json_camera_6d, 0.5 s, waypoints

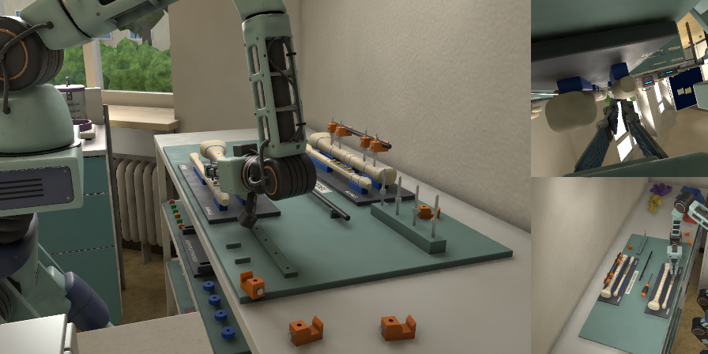R -102 -15 977, -49 -5 87, -87 15 -48, 8. Base. Camera 357, 0 -96 -29
{"arm": {"position": [-0.102, -0.015, 0.977], "rotation": [0.108, 0.987, 0.117, -0.866, 0.151, -0.476], "gripper": 0.008}, "base": [0.000, 0.000, 0.000]}

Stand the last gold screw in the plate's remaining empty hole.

{"arm": {"position": [-0.102, -0.011, 0.978], "rotation": [0.108, 0.988, 0.108, -0.867, 0.147, -0.477], "gripper": 0.008}, "base": [0.000, 0.000, 0.000]}
